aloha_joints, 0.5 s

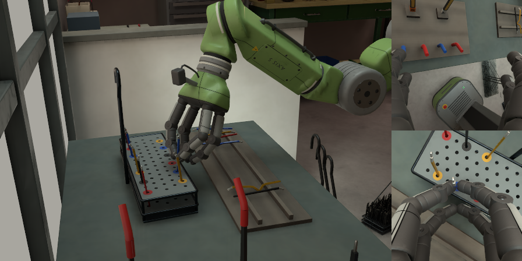R joints 31 14 29 83 60 -124 106, 593 -428 70, 49 2 -87, 4 -100 0, 0, tips 18 -7 147, 18 8 147, -18 6 146, -18 -6 146. L joints -2 33 12 86 153 156 -167, 601 38 140, 11 -58 -81, -59 -69 41, 126, tips 18 74 147, 18 -74 147, -18 -74 147, -18 74 147. Torso joints 656. Base. Camera 1067 92 394, -65 -67 -37, -71 70 -3
[-0.029, 0.581, 0.214, 1.499, 2.662, 2.725, -2.914, 1.00, 0.018, 0.074, 0.147, 0.018, -0.074, 0.147, -0.018, -0.074, 0.147, -0.018, 0.074, 0.147, 0.547, 0.252, 0.499, 1.440, 1.039, -2.164, 1.854, 0.00, 0.018, -0.007, 0.147, 0.018, 0.008, 0.147, -0.018, 0.006, 0.146, -0.018, -0.006, 0.146, 0.656, 0.000, 0.000, 0.000]

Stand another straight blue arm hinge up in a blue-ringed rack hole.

[-0.029, 0.581, 0.215, 1.499, 2.661, 2.727, -2.915, 1.00, 0.018, 0.074, 0.147, 0.018, -0.074, 0.147, -0.018, -0.074, 0.147, -0.018, 0.074, 0.147, 0.464, 0.464, 0.535, 1.093, 1.063, -2.465, 2.071, 0.00, 0.018, -0.003, 0.145, 0.018, 0.002, 0.144, -0.018, 0.002, 0.145, -0.018, -0.002, 0.145, 0.656, 0.000, 0.000, 0.000]
